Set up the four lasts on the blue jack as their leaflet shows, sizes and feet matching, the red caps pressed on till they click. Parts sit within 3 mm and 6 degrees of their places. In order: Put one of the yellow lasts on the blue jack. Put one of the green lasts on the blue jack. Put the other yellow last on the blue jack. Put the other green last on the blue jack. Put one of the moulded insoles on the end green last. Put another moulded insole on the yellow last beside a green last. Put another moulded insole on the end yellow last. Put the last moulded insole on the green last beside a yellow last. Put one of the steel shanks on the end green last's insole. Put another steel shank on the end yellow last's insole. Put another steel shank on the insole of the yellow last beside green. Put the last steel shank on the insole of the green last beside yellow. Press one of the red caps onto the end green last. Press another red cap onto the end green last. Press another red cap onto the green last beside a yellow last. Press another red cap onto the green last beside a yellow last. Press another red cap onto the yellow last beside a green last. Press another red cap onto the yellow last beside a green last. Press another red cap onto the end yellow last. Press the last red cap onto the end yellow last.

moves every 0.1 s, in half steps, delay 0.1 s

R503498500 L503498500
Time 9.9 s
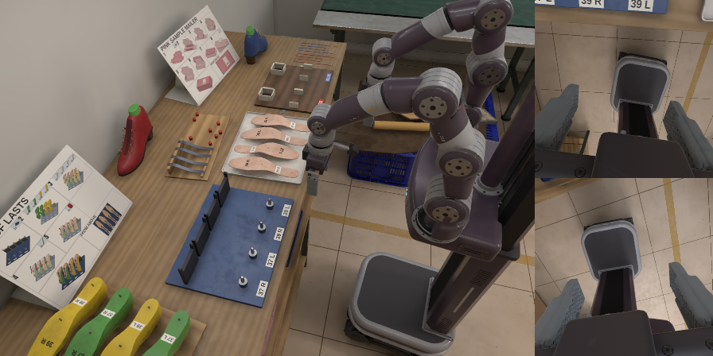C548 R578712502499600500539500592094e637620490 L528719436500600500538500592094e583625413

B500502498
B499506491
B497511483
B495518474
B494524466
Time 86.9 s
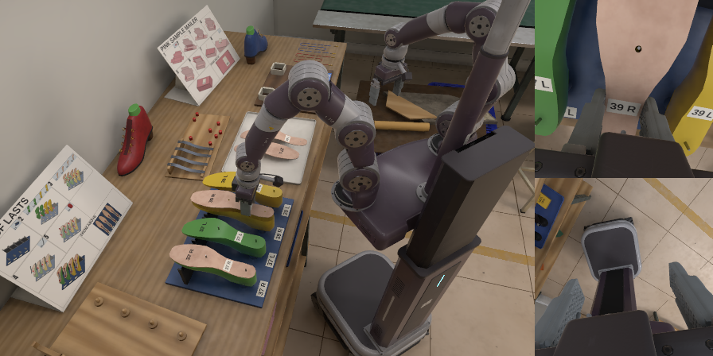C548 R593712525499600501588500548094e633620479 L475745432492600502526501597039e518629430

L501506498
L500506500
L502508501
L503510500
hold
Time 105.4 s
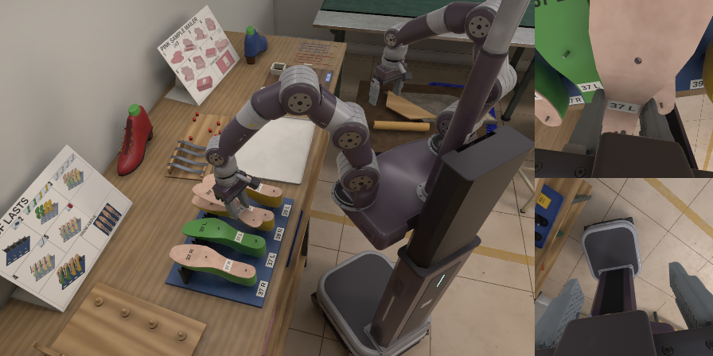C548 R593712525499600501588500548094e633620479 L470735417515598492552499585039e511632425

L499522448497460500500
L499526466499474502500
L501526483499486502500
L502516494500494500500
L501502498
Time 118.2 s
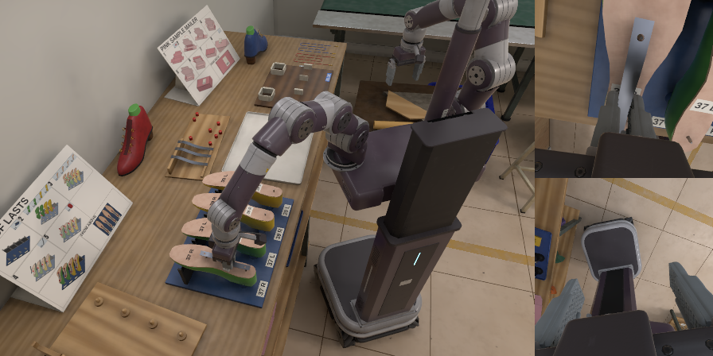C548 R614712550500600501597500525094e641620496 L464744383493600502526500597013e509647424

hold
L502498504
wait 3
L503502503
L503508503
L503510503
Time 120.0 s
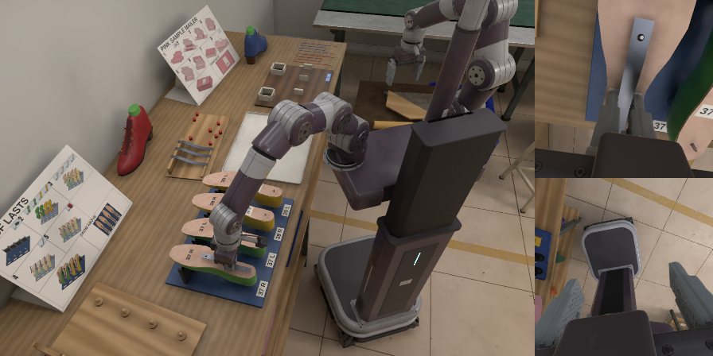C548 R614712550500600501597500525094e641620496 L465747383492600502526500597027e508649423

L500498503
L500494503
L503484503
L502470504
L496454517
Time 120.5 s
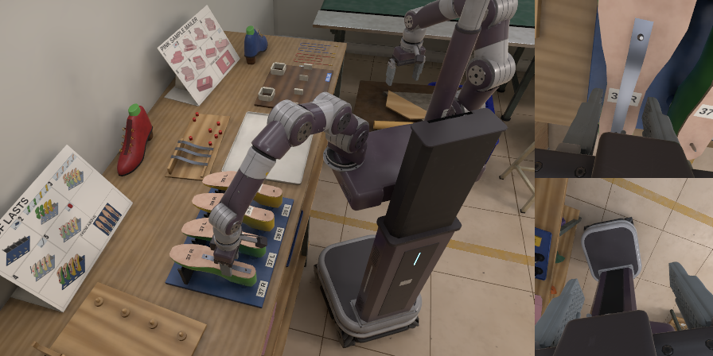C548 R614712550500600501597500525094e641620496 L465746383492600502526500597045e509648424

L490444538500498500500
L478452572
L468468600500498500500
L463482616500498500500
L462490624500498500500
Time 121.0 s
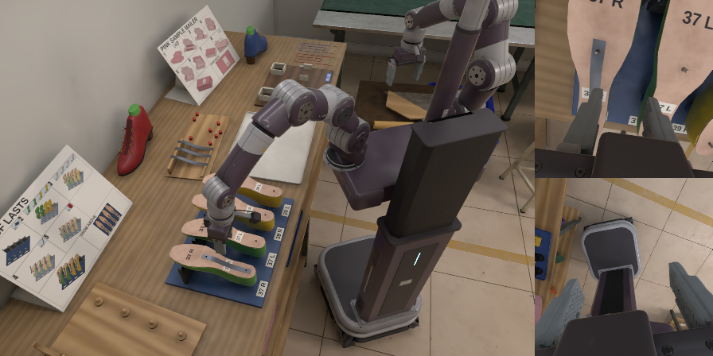C548 R614712550500600501597500525094e641620496 L460736397492600501525501597045e510640433

L462494624501498498500
L462496624503496500500
L462500624
L462504624502498501500
L462508624502498501500
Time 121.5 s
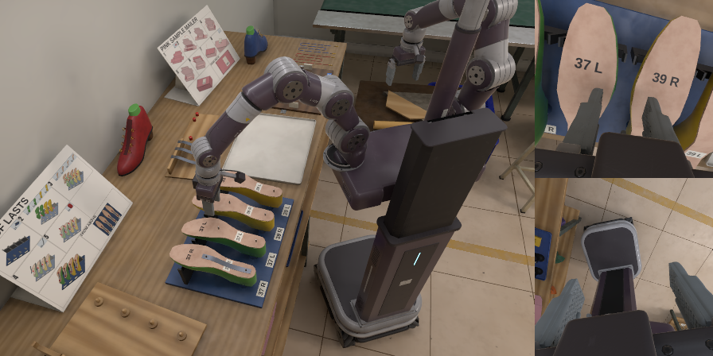C548 R614712550500600501597500525094e641620496 L447734433493600500522501598045e505637453

L460510622502498501500
L460510622502498501500
L460510622502498501500
L462512624502498501500
L462516624503498503500
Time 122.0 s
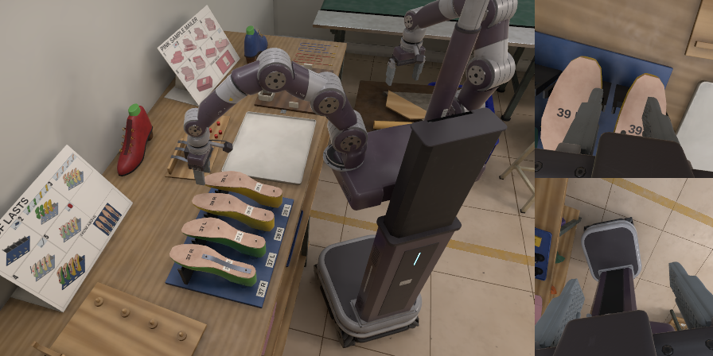C548 R614712550500600501597500525094e641620496 L436737465492600500520502598045e497642468

L461530618503498503500
L464546612503498500500
L467560605502498501500
L470566594503498503500
L474560580503498503500
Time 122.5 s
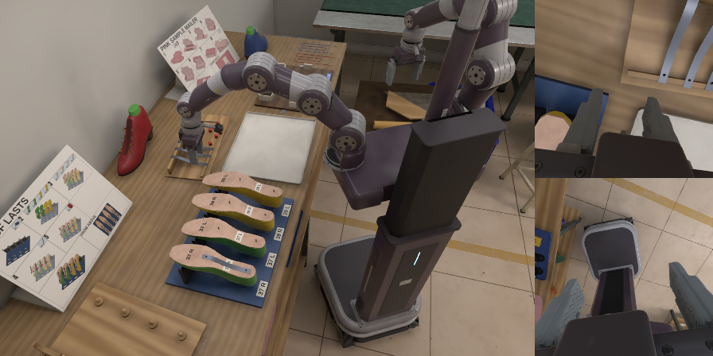C548 R614712550500600501597500525094e641620496 L426749494492600500517501598045e487657483

L480548563
L486534546
L492524529
L497512516
hold
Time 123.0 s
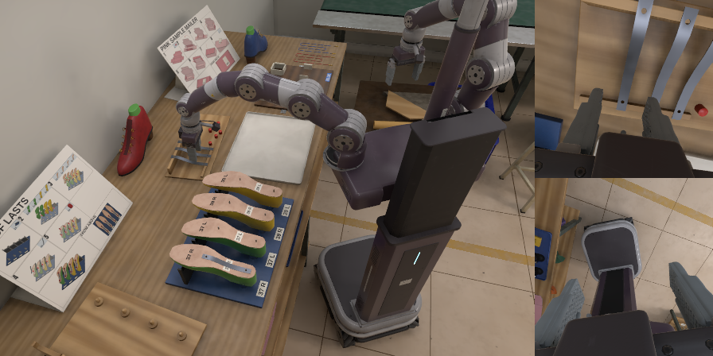C548 R614712551500600501597500525094e641620496 L421759508492600501517501599045e483667490

hold
hold
L501496498500498500500
L500498497500498500483
L493506499
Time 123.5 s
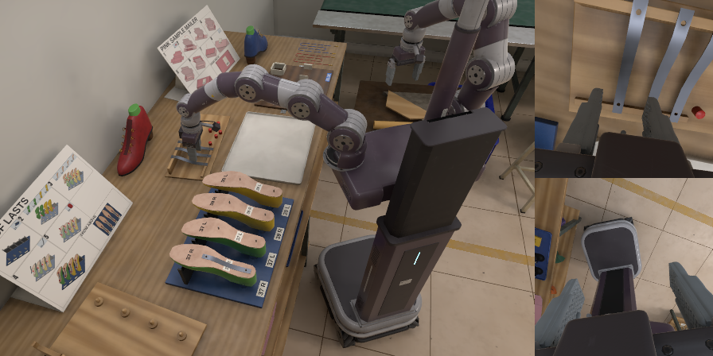C548 R614712550500600501597500525094e641620496 L421759508492600501516500599045e483667490

L486518499
L482534501
L479544501499502502500
L486540502
L497530500
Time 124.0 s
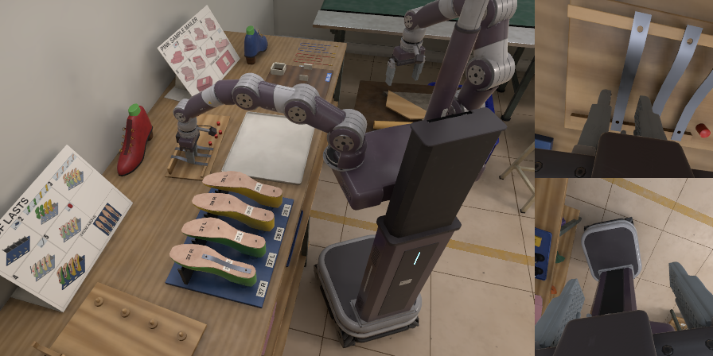C548 R614712550500600501597500525094e641620496 L416768508492600500516501599028e479678490

L501514498
L501502498
hold
hold
hold
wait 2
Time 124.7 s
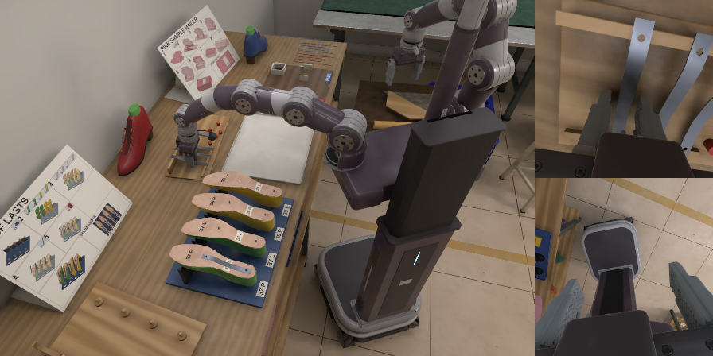C548 R614712550500600501597500525094e641620496 L416771508491600500517501599028e479680490

L503496497
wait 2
L504498498
hold
L503498500500500500472
hold
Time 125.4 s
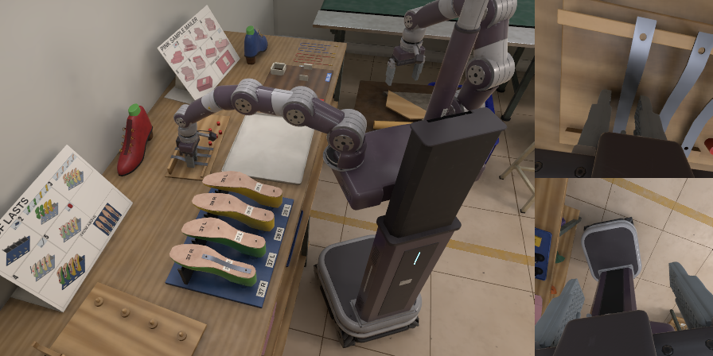C548 R614712550500600501597500525094e641620496 L416771508491600500517501599028e479679490

L501496498
hold
L501490498
L503476500
L507456495
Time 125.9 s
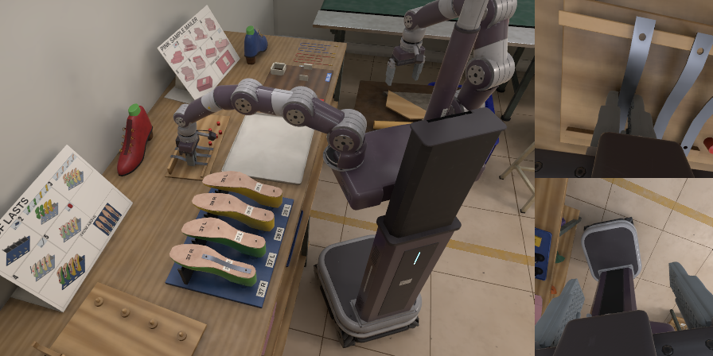C548 R614712550500600501597500525094e641620496 L416770508491600500517501599013e479679490

L513438490
L529426477
L555422457501502498500
L576420441500504497500
L585420433
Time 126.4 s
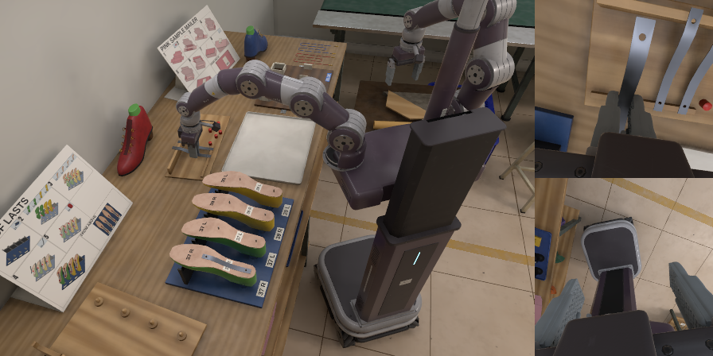C548 R614712551500600501597500525094e641620496 L426751500490600501518501598013e488656484

L589428431500504497500
L595440427500504497500
L598454423498504496500
L602468421498504496500
Re500502500 L604480419497504497500e570444461
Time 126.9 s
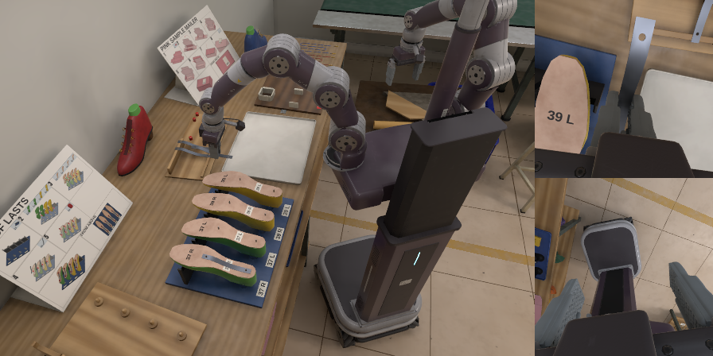C548 R614712550500600501597500525094e641620496 L451736481491600502522500598013e509634473

L605484418498504499500
L604494419500504497500
L600508421498504496500
L589522431497504497500
L572534445
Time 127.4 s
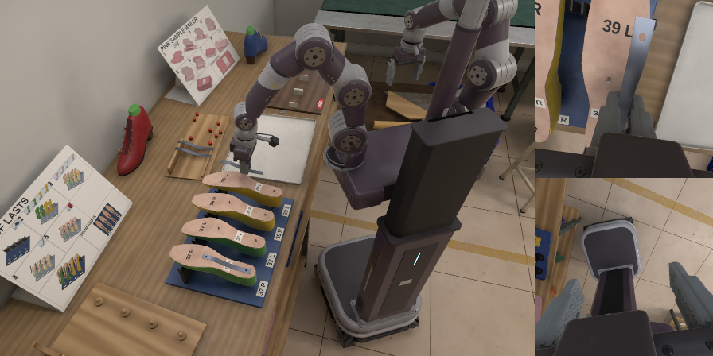C548 R614712550500600501597500525094e641621496 L477737461491600502525500597013e526625464

L551536462498502499500
L530530475
L516520487
hold
hold
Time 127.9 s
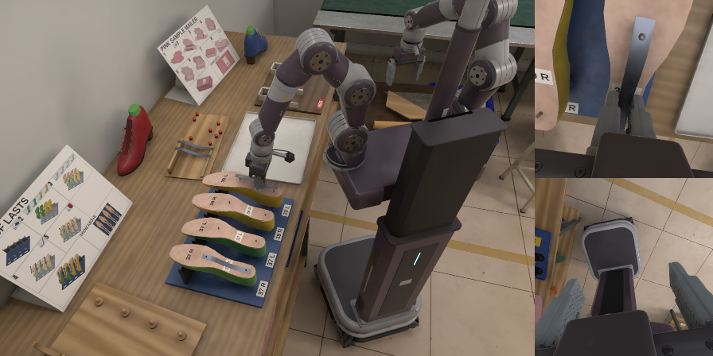C548 R614712550500600501597500525094e641621496 L485743455492600502526501596013e525626461

L503498500
hold
L502502501
L503506503500502500500
L503506503
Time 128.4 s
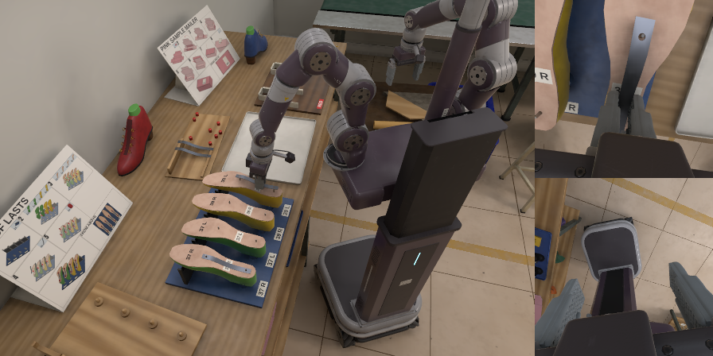C548 R614712550500600501597500525094e641621496 L485744455492600501526501596013e525627461

hold
hold
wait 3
L499498502
hold
hold
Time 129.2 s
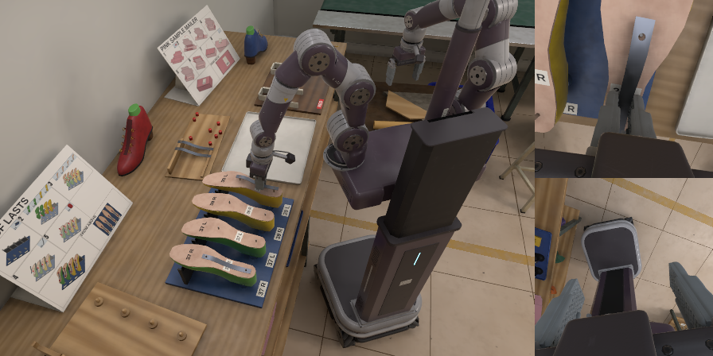C548 R614712550500600501597500525094e641621496 L485745456492600501527501596013e524627461

L502500501
hold
hold
L501500498
L501504498
L501506498501500498500
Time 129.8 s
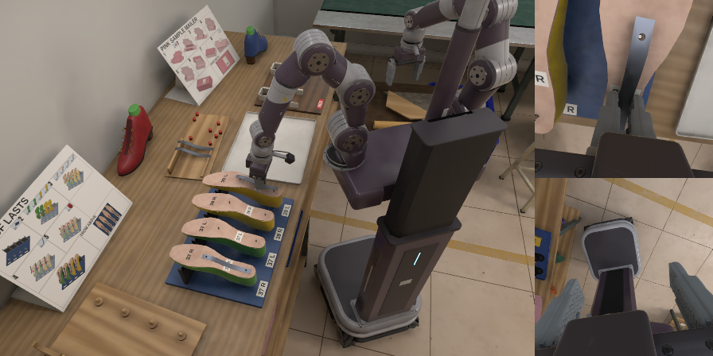C548 R614712550500600501597500525094e641621496 L485745456492600502527501596013e523627461

L503506500
L502506501
L502508501
hold
L503502500
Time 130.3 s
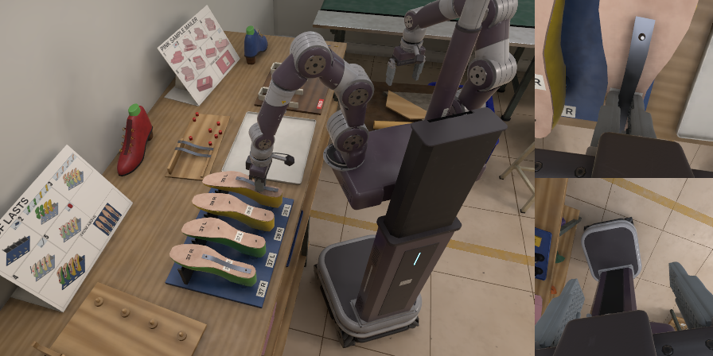C548 R614712550500600501597500525094e641621496 L485747455492600502527500596013e522628461

hold
hold
L503502500498500499532
hold
hold
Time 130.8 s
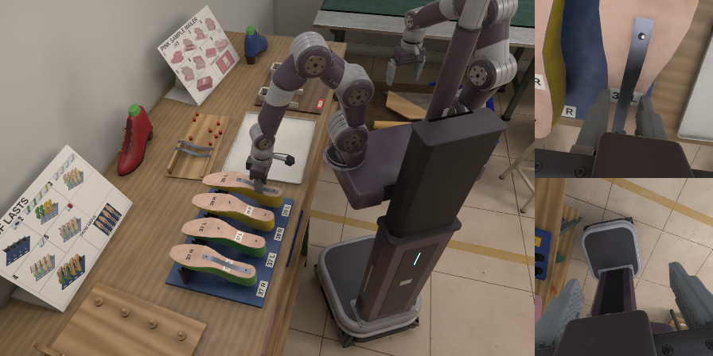C548 R615712550500600501597500525094e641621496 L485747455492600502527501596045e522629461

hold
L502490501
L502478501
L495464506502500501500
L483448517
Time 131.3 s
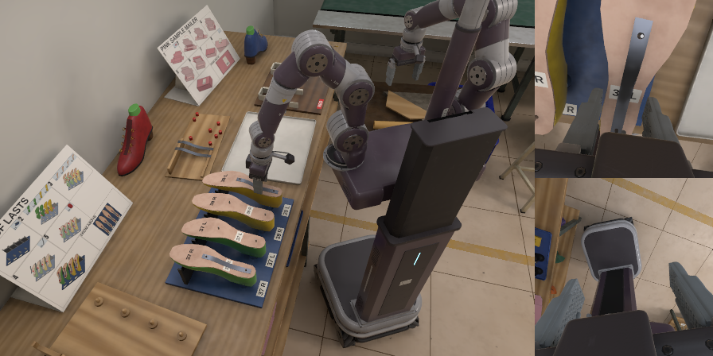C548 R614712550500600501597500525094e641621496 L484743456492600502527500596045e525627462

L464446538500498503500
L444456563501496506500
L425472581502496507500
L416486589503498505500
L413502592505496507500
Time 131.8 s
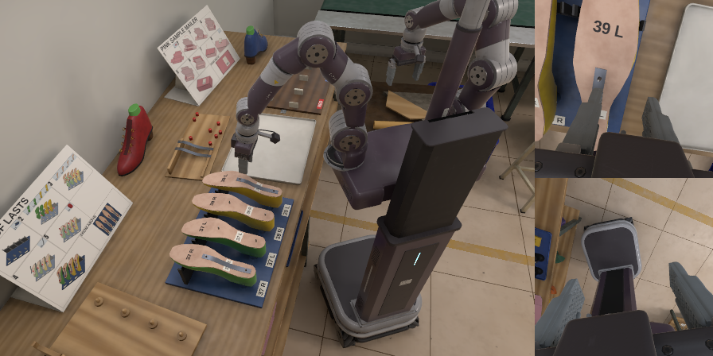C548 R615712550500600501597500525094e641621496 L470734470489599502525501597045e525625467

L413514592504496508500
L417528590502496510500
L420540587502496510500
L421550585504496508500
L422556584505498509500
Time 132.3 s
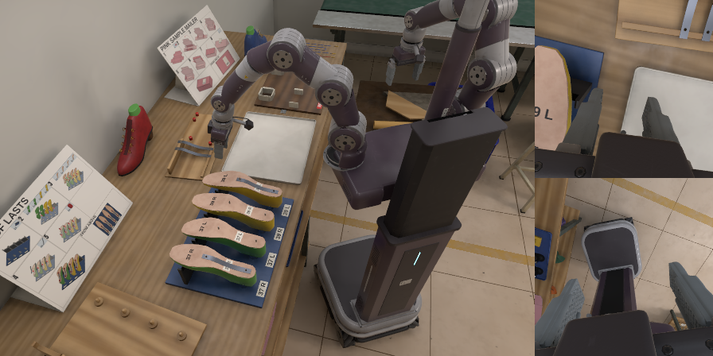C548 R614712550500600501597500525094e641621496 L445742495482598502521501598045e504638481

L425556581505498509500
L429554579504496508500
L435548571504496508500
L445542559502498507500
L459530544502500507500
